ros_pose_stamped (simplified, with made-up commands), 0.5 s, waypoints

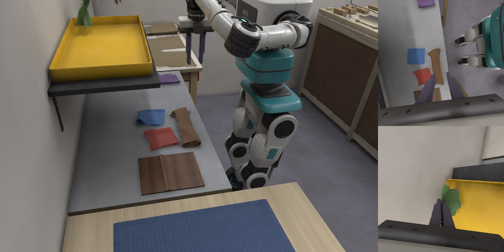R 778 -230 489, 76 -9 -64, -64 2 -77, 3. L 380 93 314, 0 -7 -100, -100 2 0, 36. Base. Camera 657 1172 756, -19 -80 -56, -97 22 1
right_pose: {position: {x: 0.7779, y: -0.2296, z: 0.4895}, orientation: {x: -0.622, y: 0.658, z: -0.324, w: 0.274}}
right_gripper: {position: 0.0034}
left_pose: {position: {x: 0.3798, y: 0.0934, z: 0.3139}, orientation: {x: 0.699, y: -0.714, z: 0.022, w: 0.025}}
left_gripper: {position: 0.0363}
base: {forward: 0.0000, left: 0.0000, turn_left: 0.000}

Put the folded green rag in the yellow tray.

right_pose: {position: {x: 0.7918, y: -0.2290, z: 0.4689}, orientation: {x: -0.622, y: 0.658, z: -0.324, w: 0.274}}
right_gripper: {position: 0.0003}
left_pose: {position: {x: 0.3800, y: 0.0935, z: 0.3138}, orientation: {x: 0.699, y: -0.714, z: 0.022, w: 0.025}}
